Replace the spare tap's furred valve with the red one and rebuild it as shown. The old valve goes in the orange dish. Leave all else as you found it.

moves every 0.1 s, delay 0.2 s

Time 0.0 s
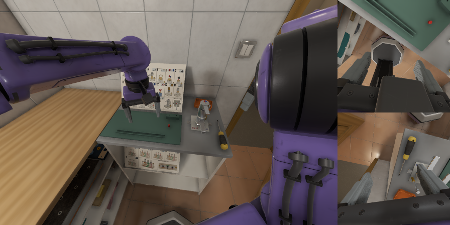C542 R589569336500600500405500470094e537508271 L479574325500600500596500529094e446510248 E483542

hold
R500498500 L500498500
R500493500e500494500 L500494500e500494500
R500486500e500486500 L500486500e500486500
R500478500e500478500 L500478500e500478500
R500471499e501473499 L500471499e500473500
R500466499e501471498 L500466499e500471499
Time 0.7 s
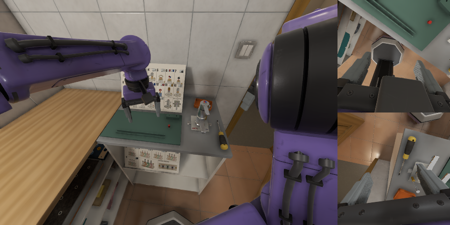C542 R589568336500600500405500470094e537508270 L479574325500600500596500529094e447510248 E483542

R500466500e501471499 L500466500e500471499
R500469500e500471500 L500468500e500471500
R500471500e500471500 L500471500e500471500
R500472500e500471500 L500472500e500471500
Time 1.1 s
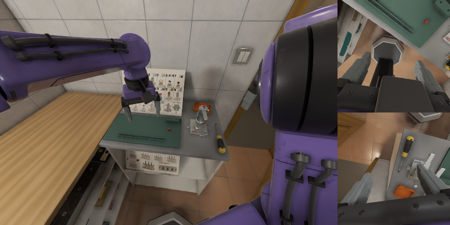C542 R589567336500600500404500470094e537508270 L479572325500600500596500529094e446510248 E483542

R500471500e500471500 L500472500e500471500
R500471500e500471500 L500471500e500471500
R500471500e500471500 L500471500e500471500
R500471500e500471500 L500471500e500471500
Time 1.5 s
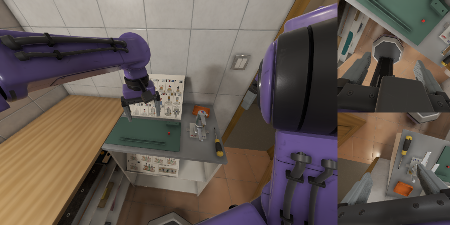C542 R589567336500600500404500470094e537508270 L479572325500600500596500529094e447510248 E483542

R499471500e500471500 L500471500e500471500
R499471500e500471500 L500471500e500471500
R499471500e500471500 L500471500e500471500
R500473500e499471500 L500473500e500471500
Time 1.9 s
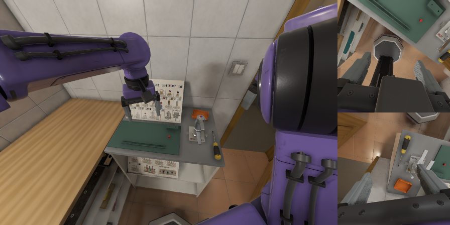C542 R589567337500600500404500470094e537508270 L479572325500600500596500529094e447510248 E483542

R500478500e498473502 L500478500e500472501
R500486500e499481502 L500486500e500480501
hold
R500498500
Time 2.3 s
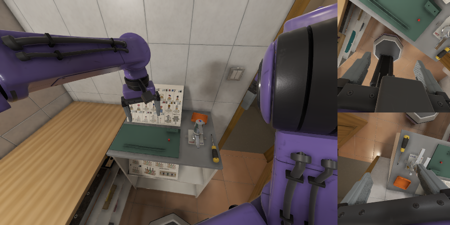C542 R589568337500600500405500470094e537508271 L480573325500600500596500529094e447510248 E483542

hold
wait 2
R499500500
R498501500499500500500
R496503502498500500500e503499501
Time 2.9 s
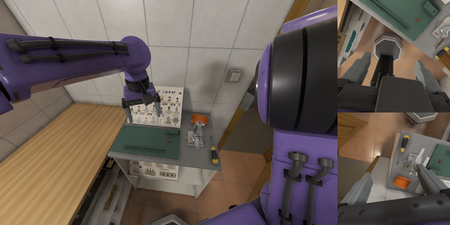C542 R589569337500600500405500470094e537508271 L480574325500600500596500529094e447510249 E483542

R494505503497500500500e505499502
R491507505496500500500e507498502
R489509506495500500500e509498503
R485510507494500500500e510498504
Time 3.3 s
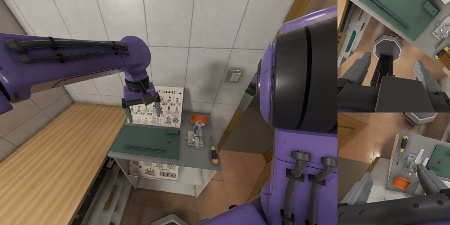C542 R587570337500600498405500470094e538508271 L480574325500600500596500529094e447510249 E483542

R482511508493499500500e512498505
R478512509493499499500e514498505
R475512510492499499500e516498506
R472512512493499498500e517498506
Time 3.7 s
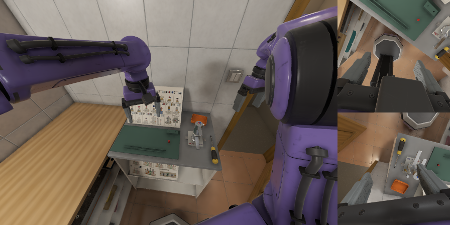C542 R582574340500600490405497470094e541507273 L480574325500600500596500529094e447510249 E483542

R468510513494498498500e519498507
R464509515495498498500e520498506
R460505515496498498500e522498506
R457502516498498498500e524499506
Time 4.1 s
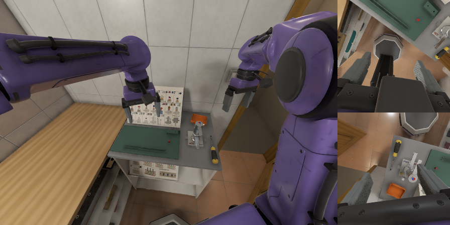C542 R574577343503599483405497469094e545507274 L480574325500600500596500529094e447510249 E483542

R453497516501498498500e525499506
R449491517504498498500e527499505
R446483517507498499500e528500504
R443474517510499501500e530501504 L499500499
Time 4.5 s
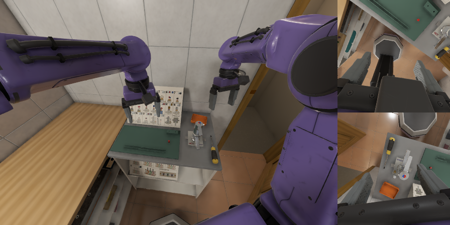C542 R560578348506598481406499467094e552506276 L480574325500600500596500529094e447510248 E483542

R442465515513501503500e531502504
R440455514516503505500e532502503
R439446512518504510500e535503503
R432443509520503520500e539506504
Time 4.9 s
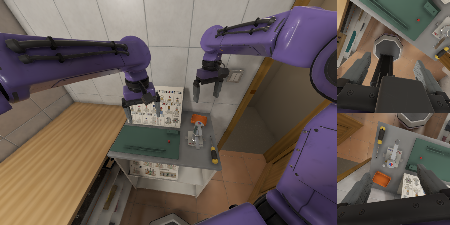C542 R543570353506599491406503466094e561506278 L479574325500600500596500529094e446510248 E483542

R423453506518497533500e543509505
R418469502516490541500
R420482500514485545500
R426485500515484545500e537515507
